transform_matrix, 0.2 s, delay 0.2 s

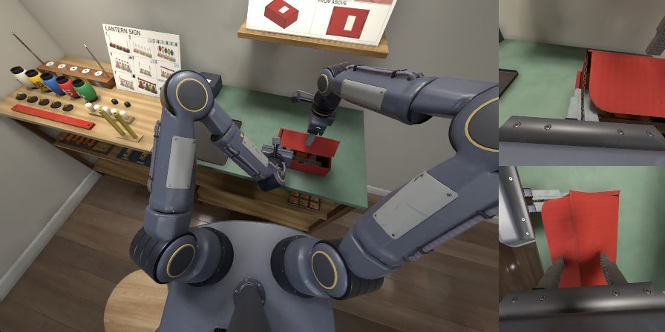R 472 -176 176, 6 -1 -100, 98 -20 6, 60. L 480 -78 103, 91 -18 -38, -19 -98 2, 2. Base. Head 5 60. Camera 39 5 671, 50 4 -87, 9 -100 0
right matrix: 0.200 0.978 0.061 0.472 0.980 -0.200 -0.010 -0.176 0.002 0.062 -0.998 0.176; gripper: 0.060
left matrix: 0.378 -0.185 0.907 0.480 -0.055 -0.983 -0.178 -0.078 0.924 0.018 -0.382 0.103; gripper: 0.002
base: 0.000 0.000 0.000
head: 0.086 1.046

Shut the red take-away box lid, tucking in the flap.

right matrix: 0.206 0.978 -0.022 0.480 0.978 -0.206 0.005 -0.179 0.000 -0.022 -1.000 0.155; gripper: 0.042
left matrix: 0.390 -0.187 0.902 0.482 -0.056 -0.982 -0.179 -0.079 0.919 0.019 -0.394 0.104; gripper: 0.000
